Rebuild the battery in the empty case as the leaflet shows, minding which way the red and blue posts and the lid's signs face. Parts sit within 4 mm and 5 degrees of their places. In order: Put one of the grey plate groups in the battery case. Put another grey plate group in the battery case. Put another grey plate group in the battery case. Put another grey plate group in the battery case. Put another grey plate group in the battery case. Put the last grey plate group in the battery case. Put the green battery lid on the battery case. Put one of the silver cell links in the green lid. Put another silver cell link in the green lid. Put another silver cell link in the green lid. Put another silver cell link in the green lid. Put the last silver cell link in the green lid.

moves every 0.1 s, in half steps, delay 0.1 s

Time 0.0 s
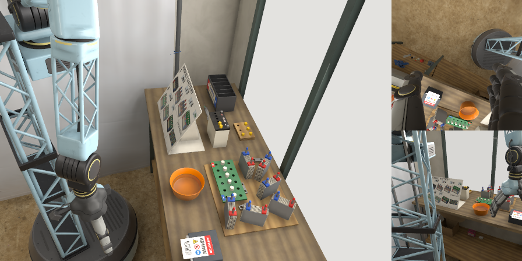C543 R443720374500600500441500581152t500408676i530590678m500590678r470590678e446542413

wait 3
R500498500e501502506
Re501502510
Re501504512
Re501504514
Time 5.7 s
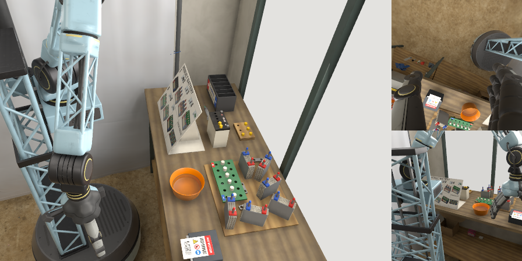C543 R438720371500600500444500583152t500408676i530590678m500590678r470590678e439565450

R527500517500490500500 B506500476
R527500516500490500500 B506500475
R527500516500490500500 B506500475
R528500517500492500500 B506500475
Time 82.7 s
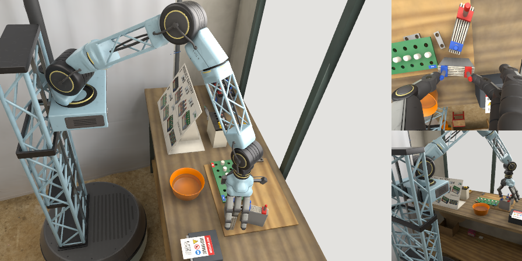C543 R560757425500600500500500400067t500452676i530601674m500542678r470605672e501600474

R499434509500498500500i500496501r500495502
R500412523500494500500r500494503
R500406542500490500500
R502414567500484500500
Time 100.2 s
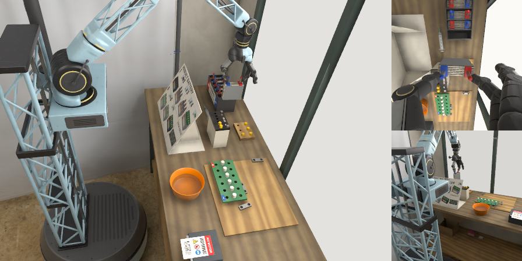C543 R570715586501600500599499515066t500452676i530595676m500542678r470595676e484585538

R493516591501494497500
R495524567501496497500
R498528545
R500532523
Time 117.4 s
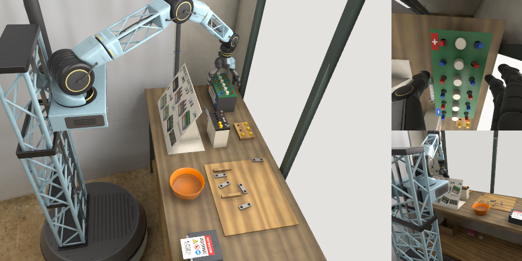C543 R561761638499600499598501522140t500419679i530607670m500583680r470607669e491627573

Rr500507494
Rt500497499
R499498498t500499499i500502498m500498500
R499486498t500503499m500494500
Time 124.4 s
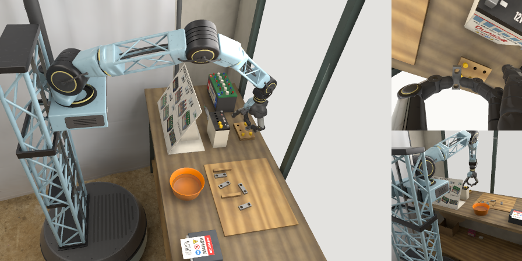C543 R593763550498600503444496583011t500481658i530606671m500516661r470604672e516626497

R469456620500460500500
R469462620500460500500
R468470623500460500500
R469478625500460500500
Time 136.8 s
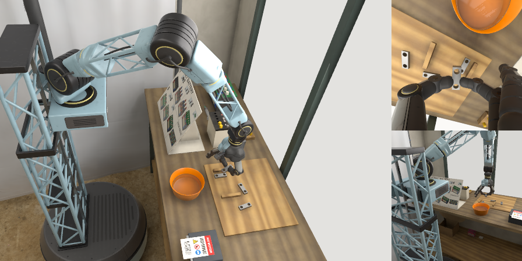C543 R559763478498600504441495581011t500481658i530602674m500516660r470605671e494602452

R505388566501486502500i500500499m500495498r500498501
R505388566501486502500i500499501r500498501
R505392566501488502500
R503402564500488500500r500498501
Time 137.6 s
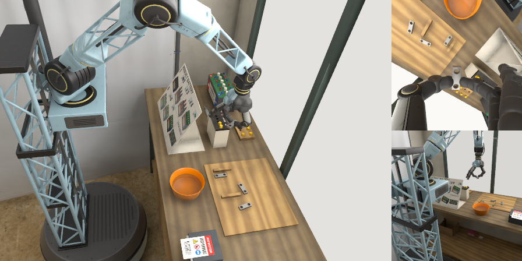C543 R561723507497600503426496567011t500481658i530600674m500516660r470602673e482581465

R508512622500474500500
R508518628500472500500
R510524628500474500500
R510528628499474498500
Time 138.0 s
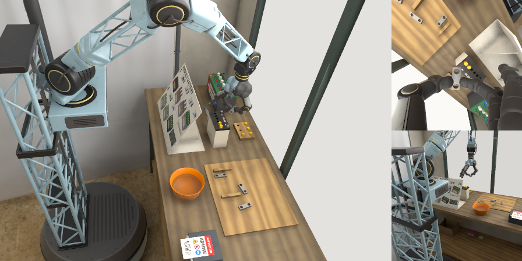C543 R563724532496600502415495552011t500481658i530600673m500516660r470600674e490586476

R508528628501474497500
R508528628502474499500
R509528626502472499500
R510530628500472500500e540558573
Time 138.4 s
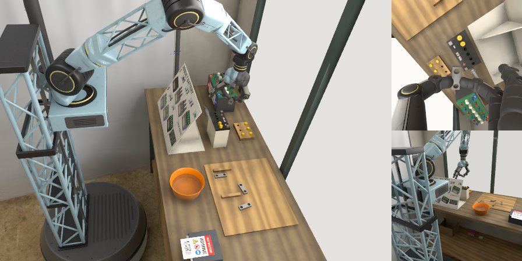C543 R565730559496600501406495535011t500481658i530600673m500516660r470600674e500595491

R508528628499474498500e537562576
R508528628501474497500e532562582
R507528626502474499500
R509530626502474499500
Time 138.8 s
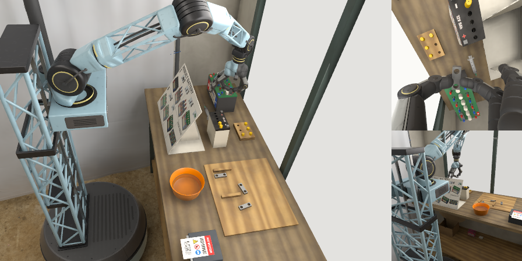C543 R567737586495600500401495515011t500481658i530600673m500516660r470600674e508608508

R510530628502474499500
R510528628502472499500
R508528624501474497500
R508530616501476497500
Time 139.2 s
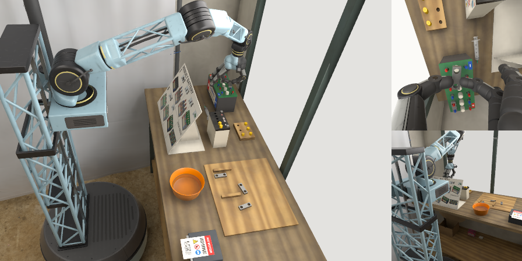C543 R569743613494600500400494495011t500481658i530600673m500516660r470600674e512624528

R505532595501480497500
R504534568502486499500
R504528537502492499500
R503522514
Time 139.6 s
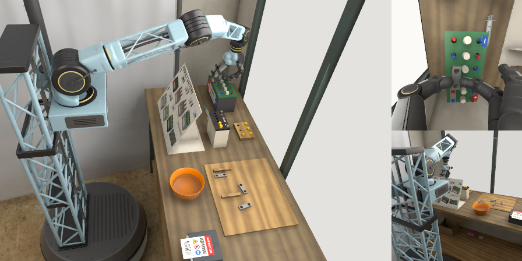C543 R570750633494600499402494481011t500481658i530600673m500516660r470600674e511639546

R503510501
R500502500499500498500
R500498500
hold
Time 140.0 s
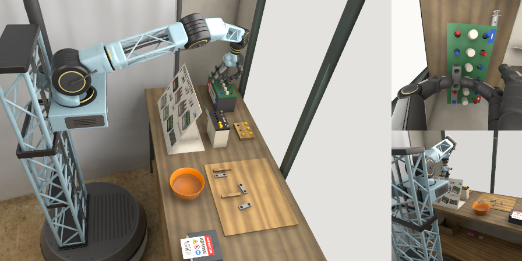C543 R570753635495600499402494479011t500481658i530600673m500516660r470600674e511643549

hold
hold
hold
R502502499
R501506497
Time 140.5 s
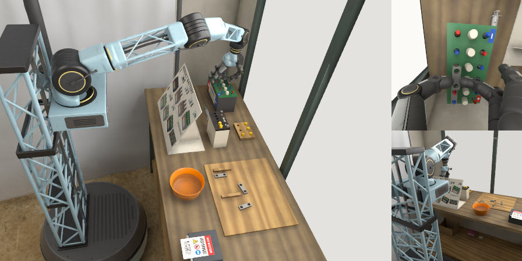C543 R570753635495600499402495479011t500481658i530600673m500516660r470600674e511642549

R501510497500498500500
R500512500
R500514500
R500516500
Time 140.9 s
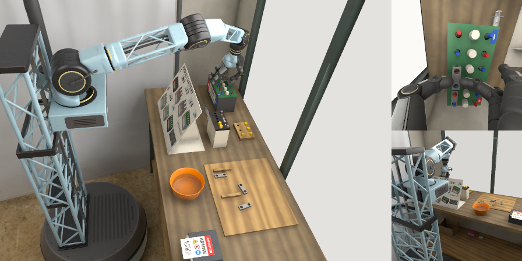C543 R571755635495600499402495479011t500481658i530600673m500516660r470600674e511644549

R500514500
R500512500
R500508500
R499506498m500496498
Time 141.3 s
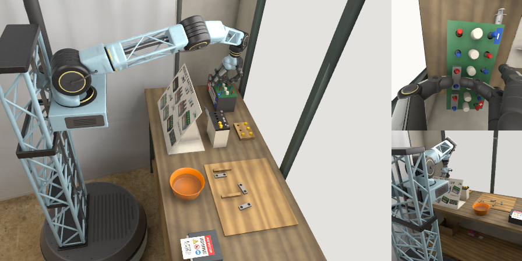C543 R571758635495600499402495478011t500481658i530600673m500516660r470600674e511646550

Rt500501499m500499499
Rt500499500m500501500
R500498500
Rt500498500m500501500
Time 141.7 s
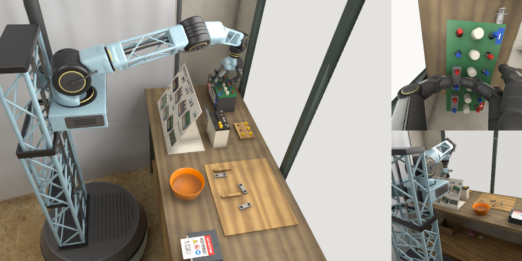C543 R571759635495600499402495479012t500481658i530600673m500516660r470600674e511646549

Rt500497500i500510494m500503500r500510494
Rt500498500i500517490r500516490
Rt500499500i500518488r500516489
Ri500513490r500514490
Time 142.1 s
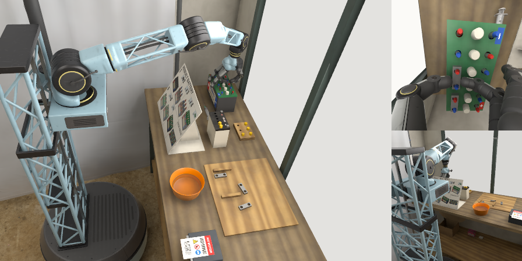C543 R571759635495600499402495479016t500479658i530609668m500518660r470609669e511646550

Ri500508493r500510492
Ri500505496
Ri500503498r500502498
Ri500502499r500503497
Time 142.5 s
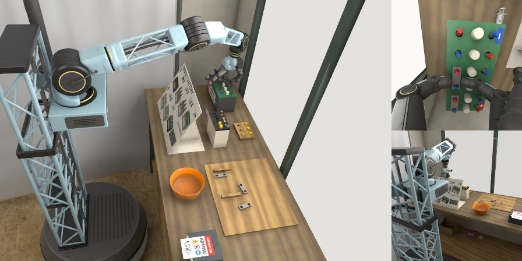C543 R571759635495600499402495479017t500478658i530623658m500519660r470622659e511646550

R499498498r500504496
R499488498
R499474492500502500500t500499500m500501500r500504496
R497462472500508500500r500503497e507462464
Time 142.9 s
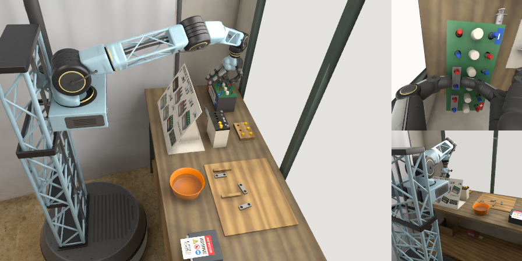C543 R571758635495600499402495479017t500478658i530625657m500519660r470622660e511645549

R495458447502516499500
R493464416503524501500
R492472395503530501500r500503497
R489478381503534501500
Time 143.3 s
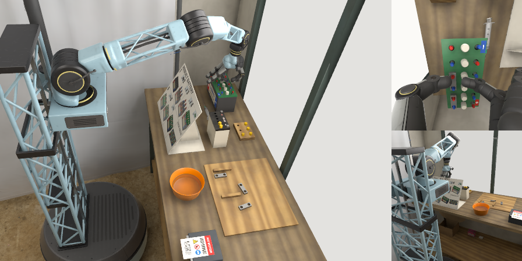C543 R569750625495600500401495489019t500478658i530625657m500520661r470621661e513634538

R487478375503536503500
R487480374503536503500r500503497
R489480375503534503500
R489480375503534503500r500503497e482442403
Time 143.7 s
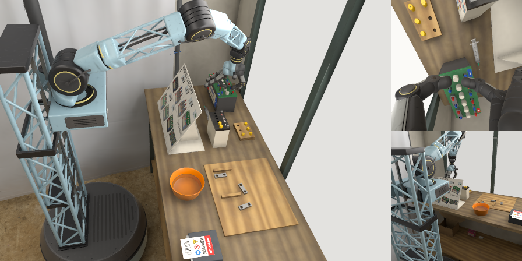C543 R567746599496600504401495515019t500478658i530625657m500520661r470619662e512617517

R489480375503536503500r500503497e478448404
R487482375504536505500r500506494
R487482375502536506500
R489482375502536506500
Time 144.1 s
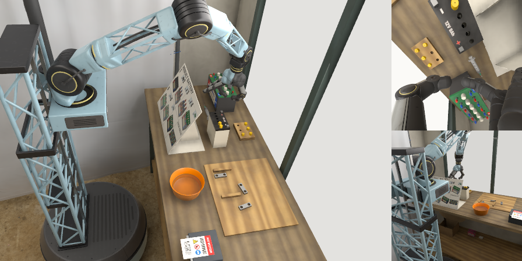C543 R564742573496600508409493540019t500478658i530625657m500520661r470618663e506605497

R487482375504534505500
R487486375504534505500
R487490375502536506500
R488500377502536506500
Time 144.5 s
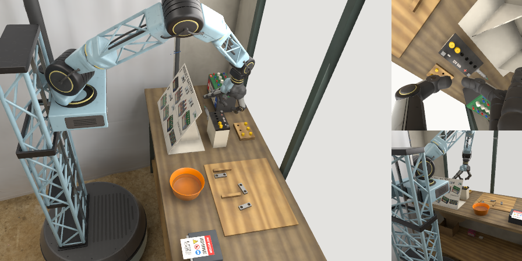C543 R562739547495599512422489562019t500478658i530625657m500520661r470619662e499595480

R487508375502534506500
R488522377502534506500
R490534383502534506500
R489548387502532506500
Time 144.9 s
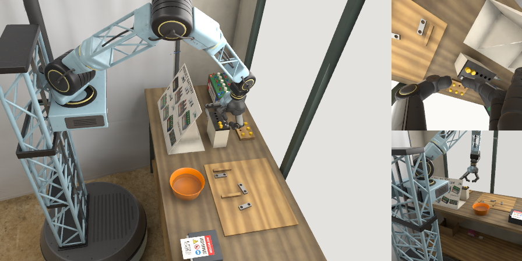C543 R559740521495599515441485580019t500478658i530625657m500520661r470619662e492592465

R490558391502530506500
R491570398504528505500
R491580410504526505500
R491592425501522504500
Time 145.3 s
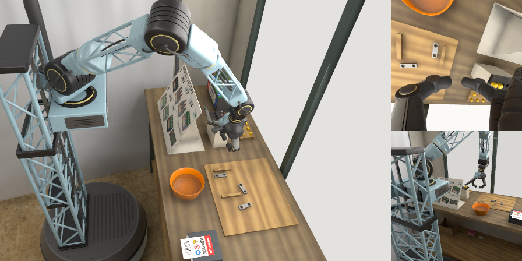C543 R557752498495598518461481590019t500478658i530625657m500520661r470619662e491598452

R494598439499516503500
R495592453499512503500
R497576467500510500500
R497552480500506500500
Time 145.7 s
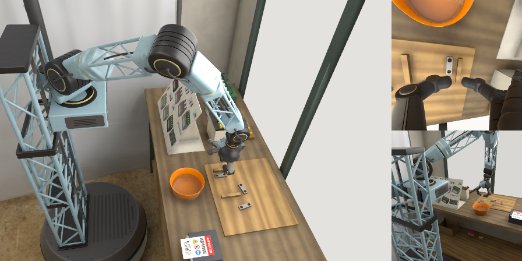C543 R555772484494598520474479594019t500478658i530625657m500520661r470619662e496611444

R499532490
R499514498
hold
hold
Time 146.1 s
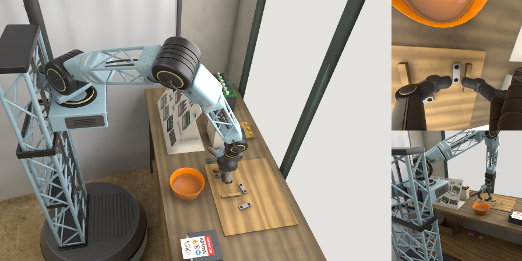C543 R555780481495598520477479595019t500478658i530625657m500520661r470619662e498617443

hold
hold
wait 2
R501506502
R499516504
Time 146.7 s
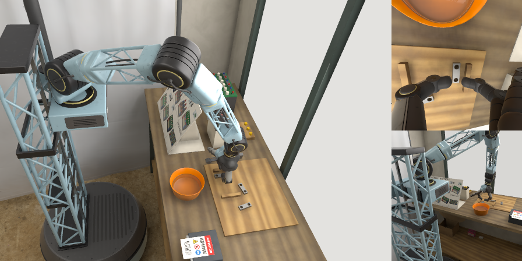C543 R555780481495598520477479595019t500478658i530625657m500520661r470619662e498617443

R500524506500502500500
R500528506
R499524504
R499518503
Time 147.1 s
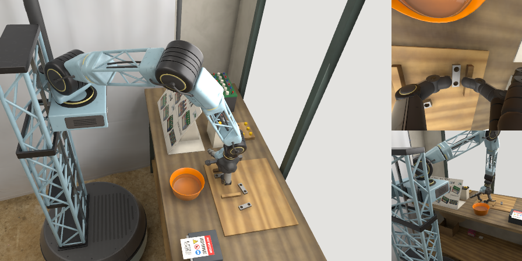C543 R555785482495598520477479595019t500478658i530625657m500520661r470619662e500620444

hold
hold
R500500500t500502500m500498500
R500502500t500505500m500495500
Rm500495500
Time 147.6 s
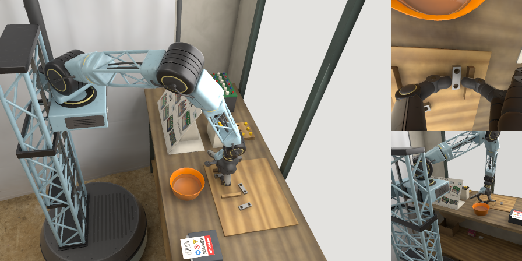C543 R555787483495598520477479595018t500478658i530625657m500520660r470619662e501622444

Rt500504500m500495500
Rt500499500m500499500
Rt500500499i500499501m500496498r500505496
Rt500502498i500495505m500494496r500501499
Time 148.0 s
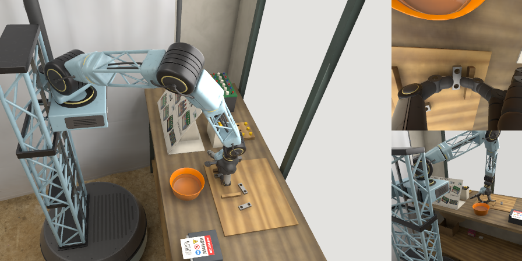C543 R555787483495598520477479595012t500481658i530625657m500516661r470619662e501622444

Ri500491507m500495497r500497503
Rt500503498i500491507m500494497r500494505
Ri500492506r500495504
Ri500492505r500496503
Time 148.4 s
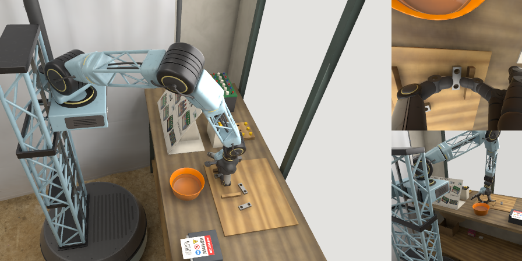C543 R555787483495598520477479595012t500480658i530616664m500516661r470616665e501622444

R500498500t500503499i500492505r500497502
R500484500i500492505r500498502
R501464504500498500500i500492505r500498501
R502436512499496498500
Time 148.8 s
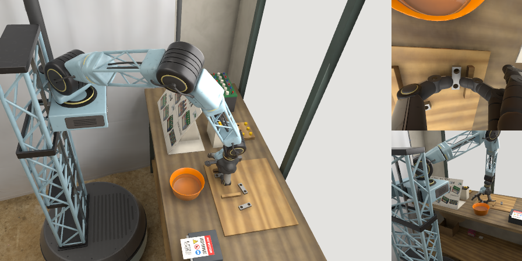C543 R555785483495598520477479595011t500480658i530606670m500515660r470612667e501621444

R502412525499492498500
R505392540499488498500
R507384552499482498500t500504498i500498501
R511392568499476496500
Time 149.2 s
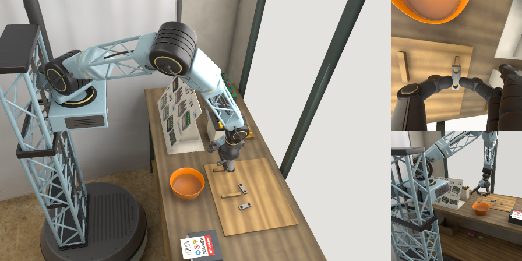C543 R556766489496598519471480594011t500480658i530602673m500515660r470605672e495608447

R512406585497472497500
R513424601497468497500
R517436612496464495500
R517450617498462494500
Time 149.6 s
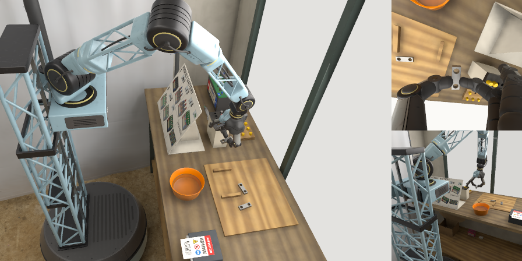C543 R558747507495599516450484585011t500480658i530600674m500515660r470605672e492596457

R517460619498462494500
R518476621496460495500
R519492624496460495500
R519506629496458495500
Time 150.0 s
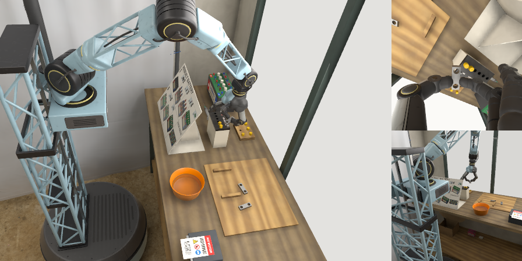C543 R562740533495599512427488568011t500480658i530600674m500515660r470605672e496594471

R519514629496458495500
R517518630497458497500
R517518631499458496500
R519518631498458494500
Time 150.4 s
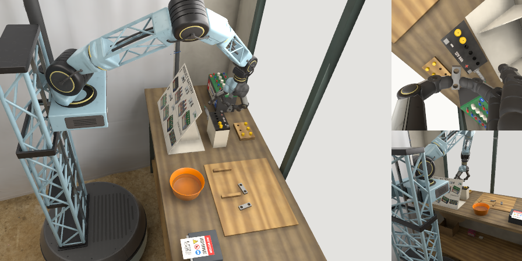C543 R566743560494600507410491542011t500480658i530600674m500515660r470605672e505602487

R519516631496458495500
R519516631497458497500e530566589
R519518629497458497500e527570590
R517518625497458497500
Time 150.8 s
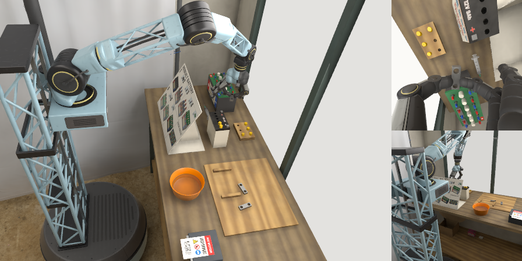C543 R570747588494600503401494512011t500480658i530600674m500515660r470605672e512615506

R516516621497460497500
R515518605499466498500
R513518580499474498500
R508516548499484498500
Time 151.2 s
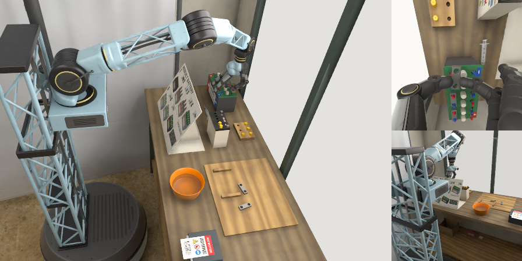C543 R574751612494600500401494485011t500480658i530600674m500515660r470605672e515630526

R503512527499492498500
R501506508
hold
R501498497502500499500
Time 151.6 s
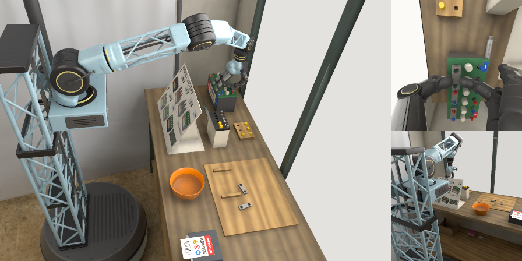C543 R574753617494600498402494480011t500480658i530600674m500515660r470605672e515636534

R500498500
hold
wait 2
R500502500
R499508503
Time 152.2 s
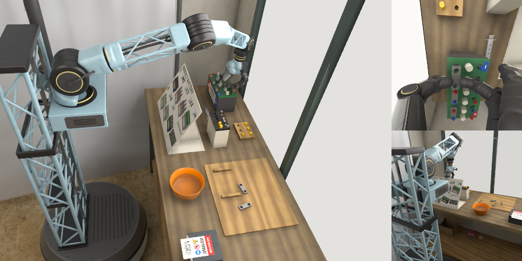C543 R574753617495600499402494479011t500480658i530600674m500515660r470605672e515636533

R499512504
R499512503
R500514500
R500516500
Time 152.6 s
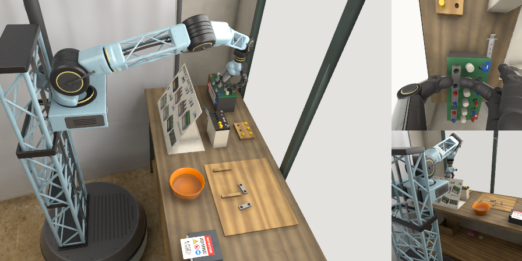C543 R574755617495600499402494479011t500480658i530600674m500515660r470605672e515638534

R500516500
R500512500m500496498r500506496
R500508500
R500504500t500503498m500497498r500504497
